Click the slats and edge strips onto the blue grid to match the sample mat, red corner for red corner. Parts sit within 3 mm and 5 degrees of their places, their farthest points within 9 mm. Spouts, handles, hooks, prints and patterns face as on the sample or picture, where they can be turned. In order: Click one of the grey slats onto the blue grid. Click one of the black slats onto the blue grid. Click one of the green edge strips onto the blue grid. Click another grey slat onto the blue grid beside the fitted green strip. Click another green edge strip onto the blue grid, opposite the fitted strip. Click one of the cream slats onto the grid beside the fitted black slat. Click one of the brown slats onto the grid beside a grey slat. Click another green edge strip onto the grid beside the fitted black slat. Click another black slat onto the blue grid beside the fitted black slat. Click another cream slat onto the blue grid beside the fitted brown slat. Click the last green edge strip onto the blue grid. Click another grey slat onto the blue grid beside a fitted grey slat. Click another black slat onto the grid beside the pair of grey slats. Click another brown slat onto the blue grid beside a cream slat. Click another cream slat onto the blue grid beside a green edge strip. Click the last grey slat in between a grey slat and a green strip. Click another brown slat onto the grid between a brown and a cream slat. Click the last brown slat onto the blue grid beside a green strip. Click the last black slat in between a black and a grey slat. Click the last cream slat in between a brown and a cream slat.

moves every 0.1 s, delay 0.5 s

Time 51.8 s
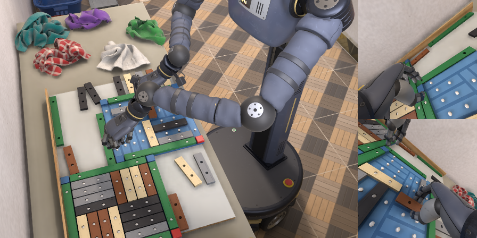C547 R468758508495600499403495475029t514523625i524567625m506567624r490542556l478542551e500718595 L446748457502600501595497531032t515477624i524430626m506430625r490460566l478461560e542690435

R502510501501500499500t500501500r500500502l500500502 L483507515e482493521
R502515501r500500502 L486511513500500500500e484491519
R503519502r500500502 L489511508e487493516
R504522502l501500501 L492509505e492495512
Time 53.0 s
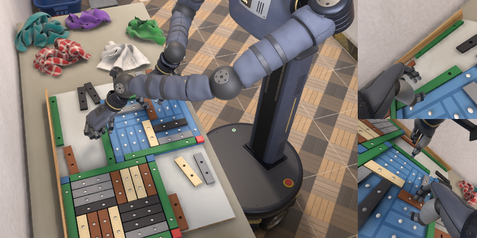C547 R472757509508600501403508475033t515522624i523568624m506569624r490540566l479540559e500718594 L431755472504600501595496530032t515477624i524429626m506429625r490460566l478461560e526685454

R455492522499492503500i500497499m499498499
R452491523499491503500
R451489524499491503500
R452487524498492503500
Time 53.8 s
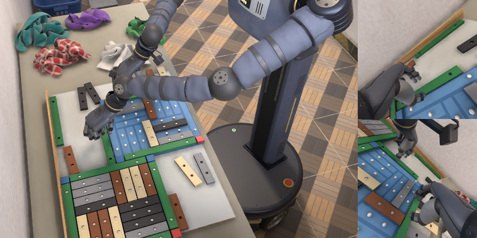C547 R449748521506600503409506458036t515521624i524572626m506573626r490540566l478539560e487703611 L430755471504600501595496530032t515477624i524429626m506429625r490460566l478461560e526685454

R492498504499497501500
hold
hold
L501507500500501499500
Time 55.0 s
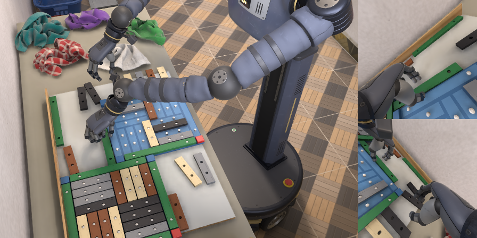C547 R428742532500600500417500444036t515521624i524572626m506573626r490540566l478539560e481691619 L431760471506600502596494529032t515477624i524429626m506429625r490460566l478461560e526686457

L490501496t500494500
L494496498t500495500
L499492500t500495499e501495489
L505489501499500503500t500498499
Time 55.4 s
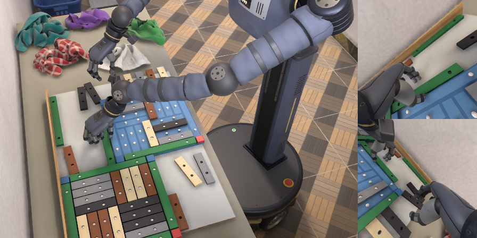C547 R428742532500600500417500444036t515521624i524572626m506573626r490540566l478539560e481691619 L429760471506600502596494529036t515481625i524429626m506429625r490460566l478461560e523684462

L510488501498500505500t500501500
L508492501499500504500
L503497501t500502500
hold
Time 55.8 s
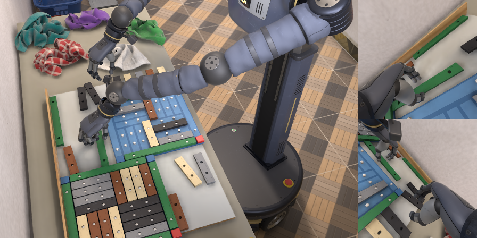C547 R427742532501600500417500444036t515521624i524572626m506573626r490540566l478539560e481691619 L425759470506600502596494529031t515475625i524429626m506429625r490460566l478461560e521682465

hold
L498507500
L498512500501501499500
L498513501
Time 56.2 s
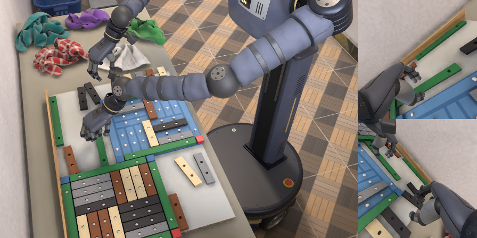C547 R428742532500600500417500444036t515521624i524572626m506573626r490540566l478539560e481691619 L428755470500600500596500529032t515476624i524429626m506429625r490460566l478461560e525683454

L499511501
L500508501
L500505499t500497500i500505500m500504500
L500503500t500496500i500505500m500505500
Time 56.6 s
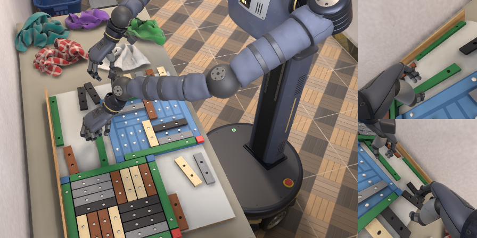C547 R428742532500600500417500444036t515521624i524572626m506573626r490540566l478539560e481691619 L428758470501600500596499529032t515477624i524429626m506429625r490460566l478461560e524683457

L501504500i500505500m500505500
Lt500497501i500506500m500505500
Lt500498499i500503499m500501499
Lt501487496i499508497m500505497r500500498l500500498
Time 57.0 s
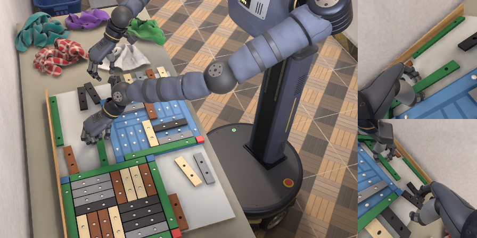C547 R428742532500600500417500444036t515521624i524572626m506573626r490540566l478539560e481691619 L427762471501600501596498528032t515477624i524430625m506430625r490460566l478461560e524684461

R500500500 Lt503475491i498514495m499510495r500500497l501500497
L502501500t503471488i498518494m499515493
L502497500t503473489i498516495r500500497l501499497
L502490500t503473489i498516495m500516493r500500497
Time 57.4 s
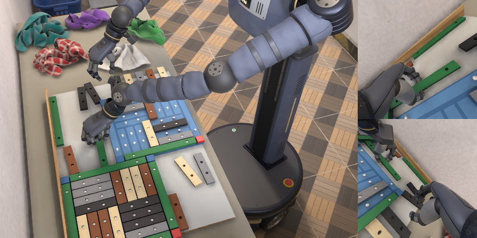C547 R428742532500600500417500444036t515521624i524572626m506573626r490540566l478539560e481691619 L427761471500600501596499528024t515473625i524433626m506436625r490460566l478461560e524684461

L502482501l500500498
L508480503r500500497l500500498
L517481507e510496470
L528482512t502474490i498513496m498514494r500499497l500499498e515497465
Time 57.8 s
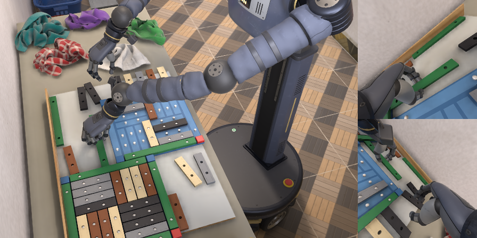C547 R428742532501600500417500444036t515521624i524572626m506573626r490540566l478539560e481691620 L427761471501600501596498528019t515469623i524435625m506436624r490460562l479460556e524684461

L537483516500500500500
L544490519t502476491m499513495r500499498l500499498
L547496520500499500500i498513496r500499498
L548500521t502477491i498512496e520510482
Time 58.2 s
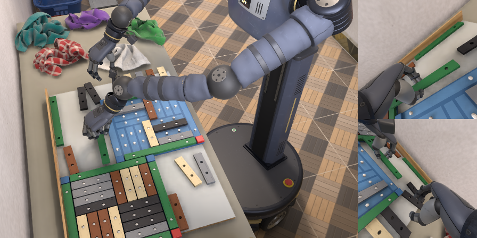C547 R428742532501600500417500444036t515521624i524572626m506573626r490540566l478539560e481691620 L431754472501600501596499528019t515470623i524436625m507436624r490460560l479460554e527683451

L547501521500500500500t502477492r499499499l500499499e519509486
L548501522500500500500e518510489
R499501499 L548500521t502479493i498511497m499512495r499499499e517511492
R492505496500504500500 L548500521500500500500e516512495
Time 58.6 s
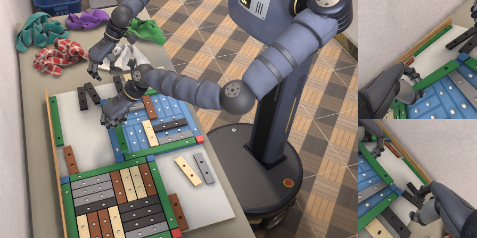C547 R428742532501600500417500444036t515521624i524572626m506573626r490540566l478539560e481691620 L448749480500600500596500529019t515470623i524436625m507436625r490459557l478459552e536685438

R483509492500508500500 L547501521e515512497
R472516488500511500500 L547503521500500500500i499510497e514513500
R464520484501513500500 L546505520499499500500e514515503
R462521483501514500500 L542509519t502480493m499510496e513515505
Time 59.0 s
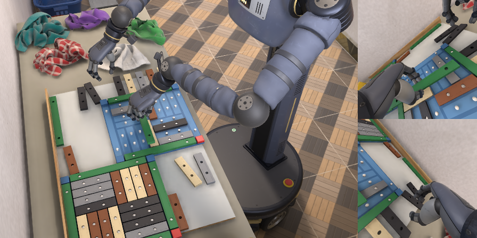C547 R427743532500600500417500444036t515521624i524572626m506573626r490540566l478539560e481691619 L469749488499600500596501529019t515470624i524436625m507436625r490458556l478458551e544690432

R465519485500514500500 L536512516500500500500i499509497e512515506
R473514489500512500500 L526511512t502481494e510512505
R482509492500508501500 L518509508500500500500e507508504
R491505496500504501500 L509505504t502480493
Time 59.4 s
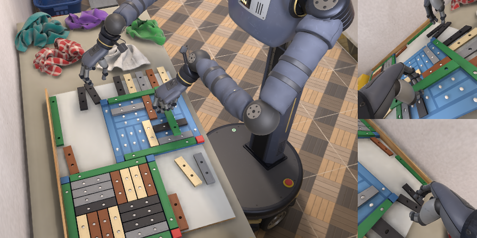C547 R416749527501600500409501458036t515521624i524572626m506573626r490540566l478539560e478698608 L489750497498600500595502530019t515470624i524436625m506436625r489457556l478458551e550695432

R498502499
hold
Lt502478492i498511497m500512495
R500501500 L500500500t502477492
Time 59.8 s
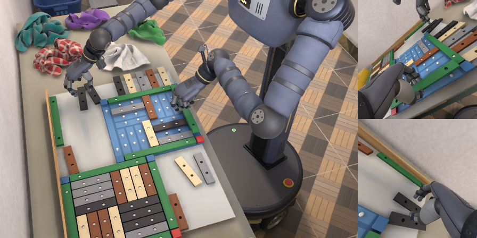C547 R404755522502600500403502474036t515521624i524572626m506573626r490540566l478539560e475702594 L502755502498600500595502530019t515470624i524436625m506436625r489457556l478458551e555701434

R500506500500501500500 L500502500
R501511500 L500505500501501500500
R501513500 L500506500t502478492
R500512500 L500506500t502479493i499510497m499511496
R500508500 L500506500
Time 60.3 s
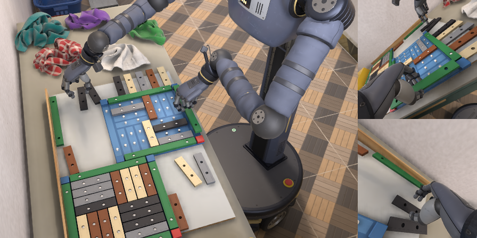C547 R403756522501600500403501475036t515521624i524572626m506573626r490540566l478539560e475703593 L502755502498600499595502530019t515470623i523436625m506436625r489457556l478458551e555701434

R500505501i500495500m500495500 L500506500t501485495i499507498m500508497
Ri500494500m500494500 L500505500t500495499i499503500m500503499
R500503500i500494500 L500504500t500501500i500499500m500499500
R501503500i499495500m500494500 Lt500502500i500498500m500498500
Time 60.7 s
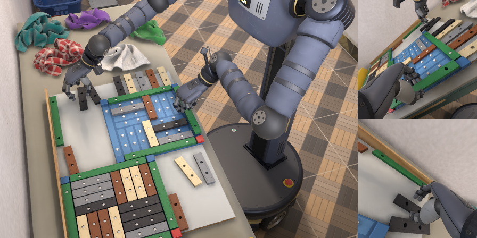C547 R404760522502600500403502475036t515521624i524572626m506573626r490540566l478539560e476704591 L502757502498600500596502529019t515470624i523436625m506436625r489457556l478458551e556701434

Rt501509499i499496499m500495499r500500499l500501499 L500500500500500499500t500503500i500497500m500497500
Rt502521495i498491497m500490496r500500497l501501498 L500493500501500496500t500504500i500496500m500496500
Rt503532489i498486495m499484493l501500497 L501486500502500493500
R501500501t503531488i498483494m499486494r500500497l501501497 L507488502502500492500i500497500r500502502l500501501
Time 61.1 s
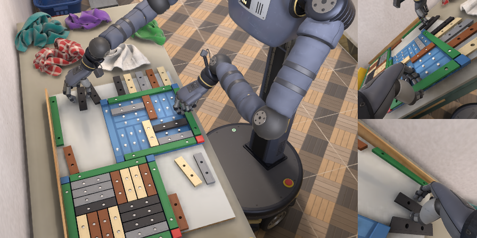C547 R403762522501600500403501475033t515521624i524568626m506570626r490540566l478539560e477704591 L502760502498600500596502529021t515471624i523435626m506436625r489457556l478458551e556702434

R501497501i498482494m499486494r500500497 L512495503502501492500m500499500r500502506l501503503e497496498
R501489500r500500497l500500498 L510503502501500494500m500499500r500500505l501502506
R501482499500499500500t502528489r500500497l500500498 L506507501m500499500r500500504l501501504
R506480498500495500500t502525491i498485495m500488495r500500497l500500498 L503510501t500501501l500500502
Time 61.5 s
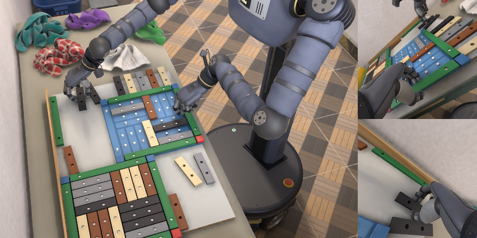C547 R403762522501600500403501475023t516527624i523565625m506565625r490540564l479539558e477704591 L502758502502600501596498529028t515475624i523432626m506432625r489457556l478458551e555701434

R514482496500490500500t501521493i499488496m501490496l500501498 L502513501r500500502l500500502
R522483493500485500500t501518495i499489497m501491497r500501497l500501498 L503516500r500500502
R528484490500482500500t501516496i499490498m500492498l500501498 L504518500i501497501m500498501
R532490488500481501500t501514496i498490497m499493498l500501498 L505518501r500500502l501500502
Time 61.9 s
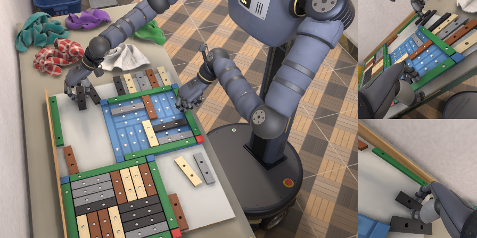C547 R404758522501600500403501475022t515528624i523564625m505565624r490540561l479540555e476703592 L506756503511599503595489529031t515476624i523430625m506430625r490459561l479460556e555701434

R535497487499481501500t501513497i499492498m499494498r499501499 L506515501500501496500i502494502m501495502
R535501487499481500500t501511497i499494498m500496498 L507505501i502493503m501494503r500501501
R535501488499481500500t502512497i499493498m500495498r500502499 L506494500t501501500i503491503m501492503r500501501e497496497
R535500488499481500500t502514496i499492497 L503487492500499497500i502492502m500493502
